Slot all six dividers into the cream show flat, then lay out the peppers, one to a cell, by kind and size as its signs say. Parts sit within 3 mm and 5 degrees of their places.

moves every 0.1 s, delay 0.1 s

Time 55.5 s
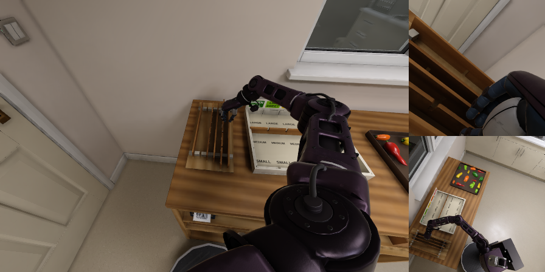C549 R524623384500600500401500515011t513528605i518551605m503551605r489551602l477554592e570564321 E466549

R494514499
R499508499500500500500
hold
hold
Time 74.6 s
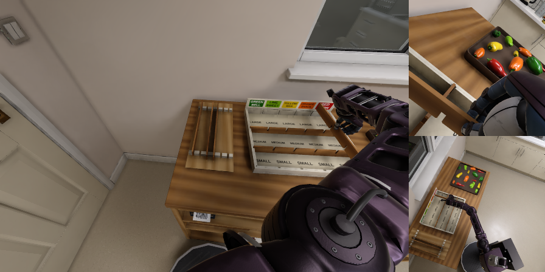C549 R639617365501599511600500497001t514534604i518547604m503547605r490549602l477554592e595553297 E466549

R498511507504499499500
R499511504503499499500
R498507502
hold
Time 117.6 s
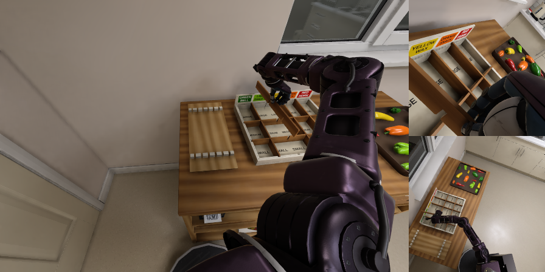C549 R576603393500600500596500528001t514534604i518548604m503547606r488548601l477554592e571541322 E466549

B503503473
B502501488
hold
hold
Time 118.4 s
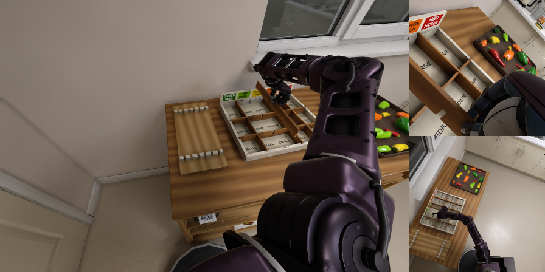C549 R576603393500600500596500528001t514534604i518548604m503547606r488548601l477554592e571541322 E466549

R498516503e495510504
R498518503500499500500e495514505
R499520503500499500500e494516506
R499520504500498500500
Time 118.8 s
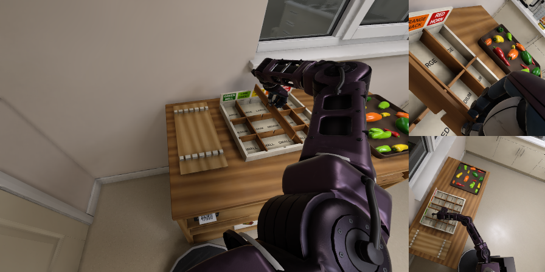C549 R575609394500600500596500529001t514534604i518548604m503547606r488548601l477554592e569545324 E466549

R498519504
R497519503501498500500
R498517502
R499514501
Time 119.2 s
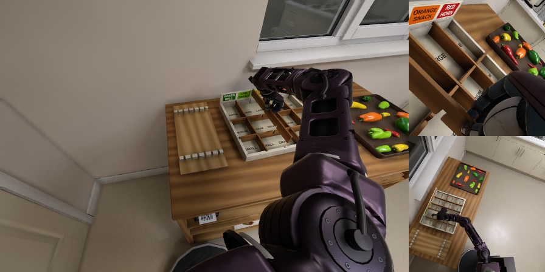C549 R575618396500600500595500531001t514534604i518548604m503547606r488548601l477554592e565549326 E466549

R500508500
hold
hold
R499498498
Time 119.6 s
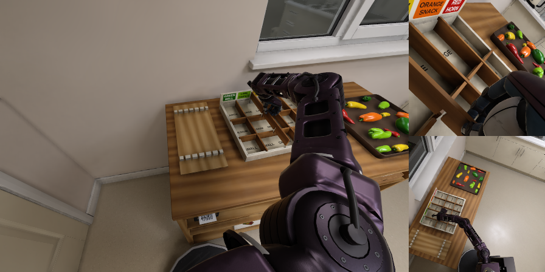C549 R575622397500600500595500532001t514534604i518548604m503547606r488548601l477554592e564552327 E466549

hold
hold
R500500499
R499502499
R498504500
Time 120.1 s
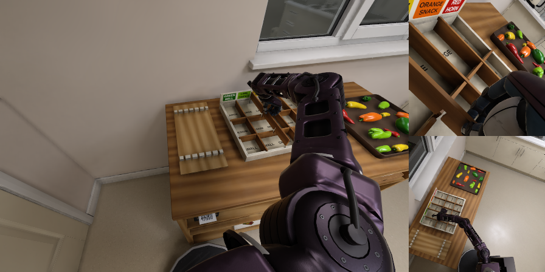C549 R575622397500600500595500532001t514534604i518548604m503547606r488548601l477554592e564552327 E466549

R499505500e497507501
R499505499e500509499
R500505499
R500505499
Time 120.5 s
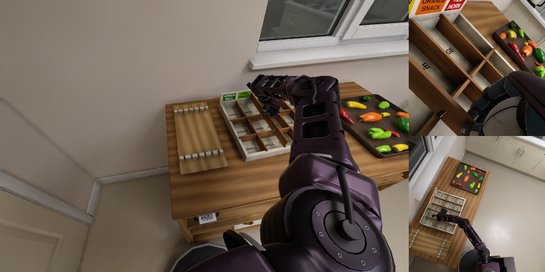C549 R575624397500600500595500532001t514534604i518548604m503547606r488548601l477554592e563554327 E466549

R499505499
R499505498
R499505498
R499505498
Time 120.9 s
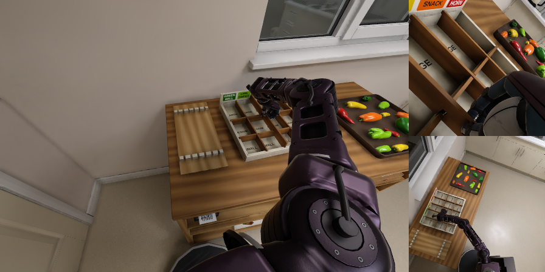C549 R575627397500600500595500532001t514534604i518548604m503547606r488548601l477554592e563555327 E466549

R499505498
R499505498
R499505499
R500504499
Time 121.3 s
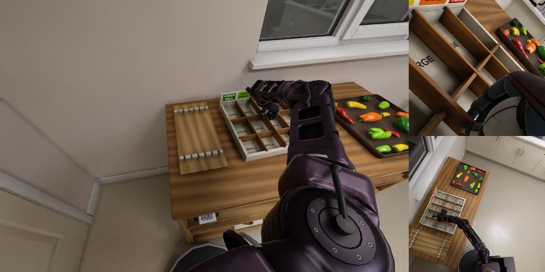C549 R574630397500600500595500532001t514534604i518548604m503547606r488548601l477554592e562557327 E466549

R500505498
R499505498
R499505499501500500500
R499503499
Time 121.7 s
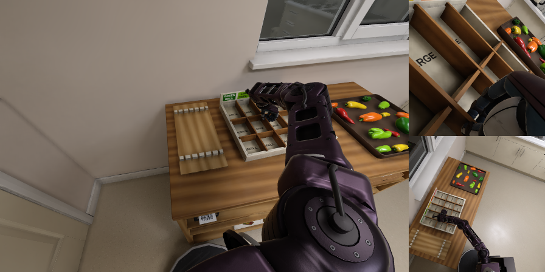C549 R575632397500600500595500532001t514534604i518548604m503547606r488548601l477554592e561558328 E466549

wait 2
Rt501511496i499494498m500500499r501500501
R499498498t500503499i500498499m500500499r501500500
R499491498t500499500i500501500m500501500r500501500l500501500
R500481499500499500500t500496500i500503500m500502500r499504499l500504500
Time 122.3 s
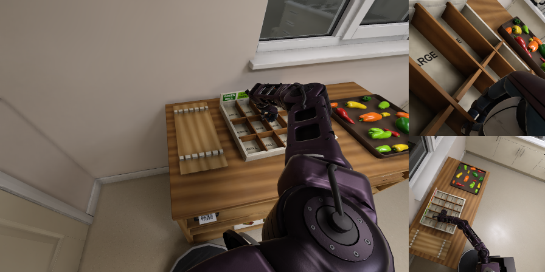C549 R574633397500600501595500532003t514533604i518549604m503548606r489548602l477554592e561559328 E466549

R500471498499496500500m500502500r499502500l500501500
R501468497498491500500i500502500m500502500l500499500
R503475496496481501500t499497500i500500501m500502500r501500501
R505485496494472501500i500499500
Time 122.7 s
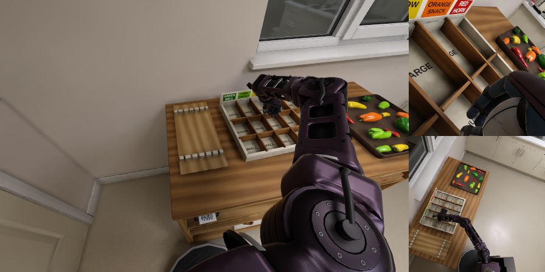C549 R575622397500600499592501540008t514530604i518552604m503550606r488551601l477555592e566554325 E466549

R506493496493466500500t499498500i500499500r501501500l500499500
R505497496493464500500t499499500r501501500
R504499496493464499500
R504499495493465497500
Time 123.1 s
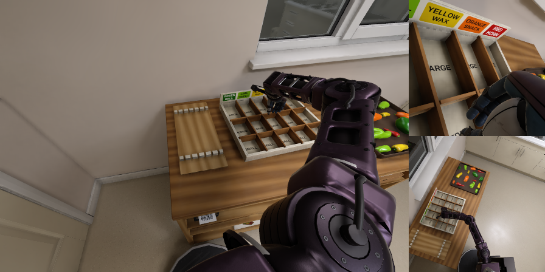C549 R577619395502599489563507577011t513528604i518551605m503552606r489552602l477554592e576552319 E466549

R504499495493464496500
R504500495493464496500
R504500495494464495500
R504500494495464494500
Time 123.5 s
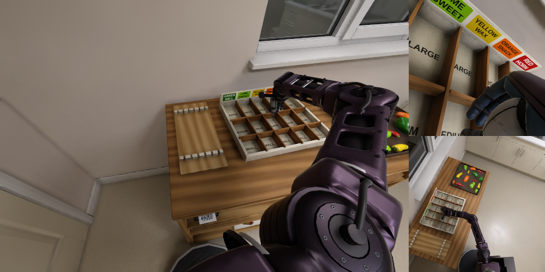C549 R579619393515598483518514597011t513528604i518551605m503552606r490552602l477554592e581552315 E466549

R503499494496464493500
R503499494496465493500
R503500494497465493500
R503500494498467493500
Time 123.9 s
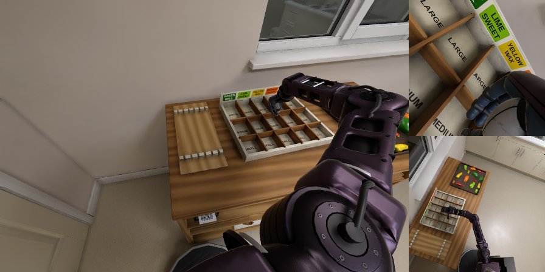C549 R582619392531595489471520594011t513528604i518551605m503552606r490552602l477554592e584553312 E466549

R503500494499474494500
R502499496500483496500
R500499497500491498500
hold
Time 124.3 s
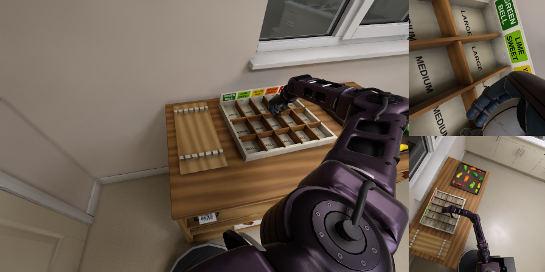C549 R583619391539592500444524580011t513528604i518551605m503552606r490552602l477554592e585553310 E466549

hold
R499499499500500500500
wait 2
B499497497
B496488490
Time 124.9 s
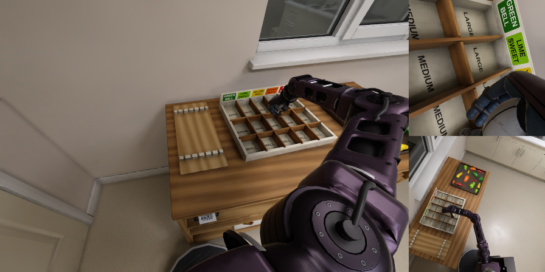C549 R583619390539592500443524579011t513528604i518551605m503552606r490552602l477554592e586553310 E466549

B492476480
B487464471
B483455464
B482451460
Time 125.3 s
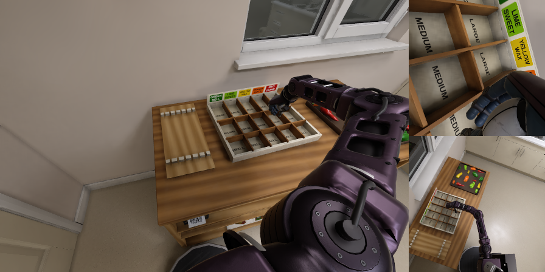C549 R584619390540592500443524579011t513528604i518551605m503552606r490552602l477554592e583553310 E466549

R500499498 B482451459
B484456463
B486463469
B490474478
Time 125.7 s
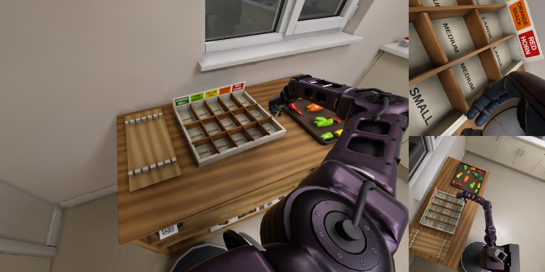C549 R583620390539592500443524579011t513528604i518551605m503552606r490552602l477554592e582553310 E466549

B495487488
B498492494
B499487490
B497475481
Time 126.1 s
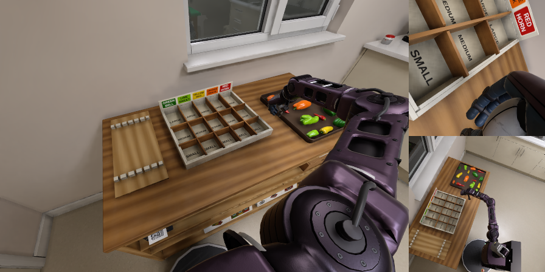C549 R583619390539592501443524579011t513528604i518551605m503552606r490552602l477554592e586553310 E466549

B495463471
B493454465
B492449462
B492450462
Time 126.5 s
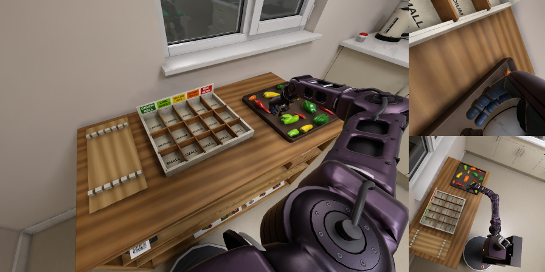C549 R584620390539592500443524579011t513528604i518551605m503552606r490552602l477554592e582553310 E466549

B493454465
B494462470
B496471478
B498483487
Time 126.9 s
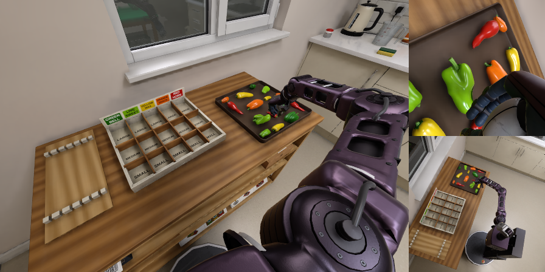C549 R583620390539592500443524579011t513528604i518551605m503552606r490552602l477554592e583553309 E466549

hold
hold
hold
hold
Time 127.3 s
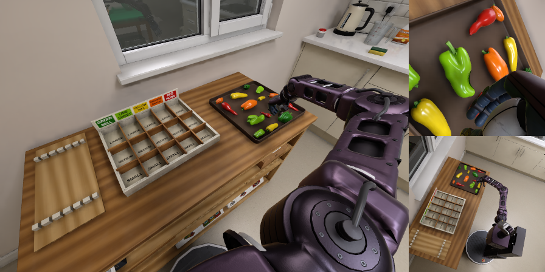C549 R583619390539592500443524579011t513528604i518551605m503552606r490552602l477554592e586553310 E466549

hold
hold
hold
hold
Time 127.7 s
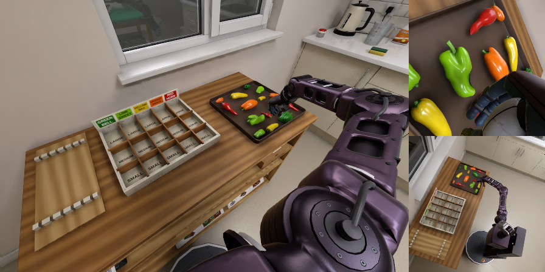C549 R583620390539592500443524579011t513528604i518551605m503552606r490552602l477554592e586553310 E466549

Rt500499500i500502501m500499499
Rt499492502i499511503m501495495r500497499l500499499
Rt499479502i497524502m501485481r501486488l503491495
Rt500469500i496532499m502485467r502480470l506482483
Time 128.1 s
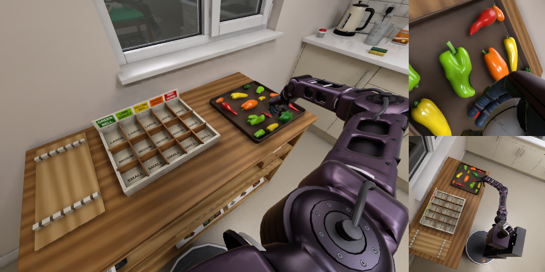C549 R583619390539592500443524579017t512523605i517557607m504548602r490550601l477552591e586553310 E466549

Rt501470497i496527496m501494467r502486464l506480469
Rm501499479r501496471l503490467
Rm500500491r500501485l500499477
Rm500500495r500502493l500501489
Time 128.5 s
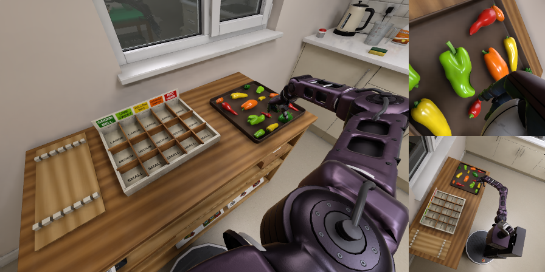C549 R583619390539592500443524579057t513492604i513586605m505537566r492533562l482532557e586553310 E466549

Rm500500497r500500496l500500496
Rr500500497
hold
Rl500500499
hold
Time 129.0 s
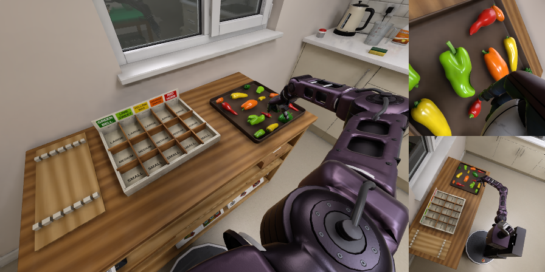C549 R583619390539592500443524579059t513490603i513586605m505536563r492533556l482533550e586553310 E466549

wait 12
R499503499t500503501i500498500
R499507499500499500500t500517501i500488500
R499511498i500488500
R498511498500499500500
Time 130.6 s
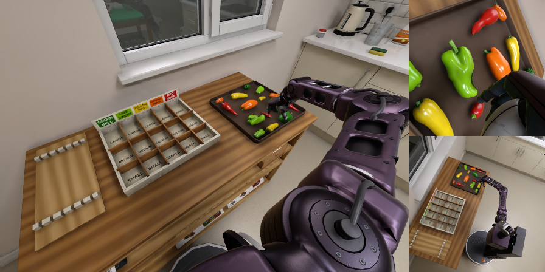C549 R583621390539592500443524578045t513499605i513578606m505536563r492533556l482533550e585553310 E466549

R498512498500498500500t500511500i500490500
R498513499t500504500i500496500
R498514499500499499500t500509500i500492500m500500498r500501498l500500499
R498516498500499499500t500504500m500501500r500501500l501500500
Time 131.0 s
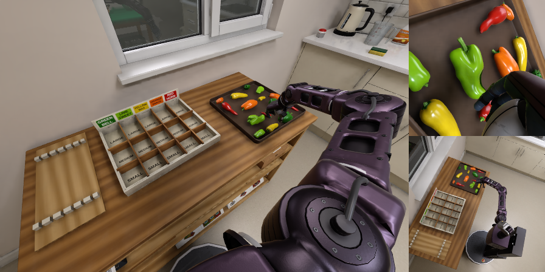C549 R583627390539592501441524577029t513511605i513568605m505536562r492533556l482533550e584554311 E466549

R498519498i500495500m500500501
R499521499501499500500m500500501r500500501l500500501
R499519499t500506499i500493499m500500499r500500499l500500499
R499516499t500502500i500497500m500500499r500499500l499500500
